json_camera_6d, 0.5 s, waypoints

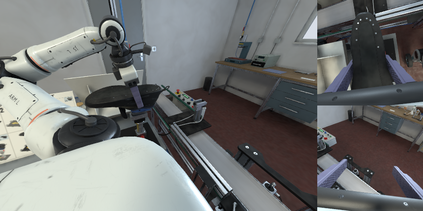R 437 97 -53, 47 11 87, 82 31 -48, 128. L -97 -33 479, 11 65 75, 39 67 -63, 81. Base. Head 65 33. Camera 532, 0 -84 -55
{"right": {"position": [0.437, 0.097, -0.053], "rotation": [0.318, -0.946, -0.057, 0.822, 0.305, -0.481], "gripper": 0.128}, "left": {"position": [-0.097, -0.033, 0.479], "rotation": [0.914, -0.361, 0.183, 0.391, 0.670, -0.631], "gripper": 0.081}, "base": [0.000, 0.000, 0.000], "head": [1.129, 0.576]}

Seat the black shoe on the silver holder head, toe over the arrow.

{"right": {"position": [0.438, 0.098, -0.054], "rotation": [0.318, -0.946, -0.058, 0.822, 0.306, -0.480], "gripper": 0.128}, "left": {"position": [-0.103, -0.031, 0.473], "rotation": [0.887, -0.432, 0.163, 0.429, 0.641, -0.636], "gripper": 0.071}, "base": [0.000, 0.000, 0.000], "head": [1.126, 0.576]}
